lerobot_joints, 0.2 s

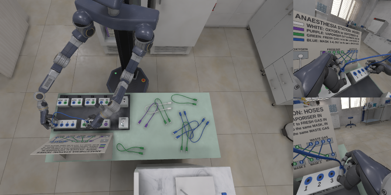R joints 32 63 -50 29 88 -44 -3, 742 -278 812, 17 66 -73, 97 -24 1, 2, tips 19 34 107, 21 58 109, 6 45 63, -10 43 56, -22 42 51. L joints -24 43 26 66 28 -58 19, 670 -41 891, 9 -83 -54, -99 -10 0, 3, tips 16 -34 106, 18 -58 109, 6 -45 62, -11 -43 56, -22 -42 51. Torso joints 507. Base. Camera 790 376 1963, -36 -5 -93, -25 97 4
{"right_j1.pos": 31.8, "right_j2.pos": 62.6, "right_j3.pos": -50.1, "right_j4.pos": 29.4, "right_j5.pos": 88.0, "right_j6.pos": -44.4, "right_j7.pos": -2.5, "right_grip.pos": 2, "right_thumb_x.pos": 18.7, "right_thumb_y.pos": 33.9, "right_thumb_z.pos": 106.6, "right_index_x.pos": 21.2, "right_index_y.pos": 57.6, "right_index_z.pos": 108.7, "right_middle_x.pos": 6.5, "right_middle_y.pos": 44.8, "right_middle_z.pos": 62.6, "right_ring_x.pos": -10.3, "right_ring_y.pos": 42.8, "right_ring_z.pos": 56.1, "right_little_x.pos": -21.8, "right_little_y.pos": 41.5, "right_little_z.pos": 51.2, "left_j1.pos": -24.4, "left_j2.pos": 42.9, "left_j3.pos": 25.6, "left_j4.pos": 66.1, "left_j5.pos": 27.8, "left_j6.pos": -57.7, "left_j7.pos": 18.7, "left_grip.pos": 3, "left_thumb_x.pos": 16.5, "left_thumb_y.pos": -33.8, "left_thumb_z.pos": 106.4, "left_index_x.pos": 18.2, "left_index_y.pos": -58.0, "left_index_z.pos": 109.1, "left_middle_x.pos": 6.2, "left_middle_y.pos": -45.3, "left_middle_z.pos": 62.4, "left_ring_x.pos": -10.6, "left_ring_y.pos": -43.1, "left_ring_z.pos": 56.2, "left_little_x.pos": -22.1, "left_little_y.pos": -41.9, "left_little_z.pos": 51.0, "t1.pos": 507.1, "forward.pos": 0.0, "left.pos": 0.0, "turn_left.pos": 0.0}

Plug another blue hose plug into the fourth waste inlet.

{"right_j1.pos": 32.1, "right_j2.pos": 62.4, "right_j3.pos": -50.1, "right_j4.pos": 29.7, "right_j5.pos": 88.0, "right_j6.pos": -44.6, "right_j7.pos": -2.4, "right_grip.pos": 5, "right_thumb_x.pos": 17.8, "right_thumb_y.pos": 30.9, "right_thumb_z.pos": 107.6, "right_index_x.pos": 18.2, "right_index_y.pos": 59.6, "right_index_z.pos": 108.7, "right_middle_x.pos": 6.5, "right_middle_y.pos": 44.8, "right_middle_z.pos": 62.5, "right_ring_x.pos": -10.5, "right_ring_y.pos": 43.1, "right_ring_z.pos": 55.8, "right_little_x.pos": -21.4, "right_little_y.pos": 41.6, "right_little_z.pos": 51.3, "left_j1.pos": -24.4, "left_j2.pos": 42.9, "left_j3.pos": 25.6, "left_j4.pos": 66.1, "left_j5.pos": 27.8, "left_j6.pos": -57.7, "left_j7.pos": 18.6, "left_grip.pos": 0, "left_thumb_x.pos": 19.2, "left_thumb_y.pos": -51.8, "left_thumb_z.pos": 96.2, "left_index_x.pos": 22.5, "left_index_y.pos": -39.0, "left_index_z.pos": 96.1, "left_middle_x.pos": 6.3, "left_middle_y.pos": -44.9, "left_middle_z.pos": 62.6, "left_ring_x.pos": -10.3, "left_ring_y.pos": -42.9, "left_ring_z.pos": 56.0, "left_little_x.pos": -21.7, "left_little_y.pos": -41.9, "left_little_z.pos": 50.9, "t1.pos": 507.1, "forward.pos": -0.2, "left.pos": 0.1, "turn_left.pos": 0.0}
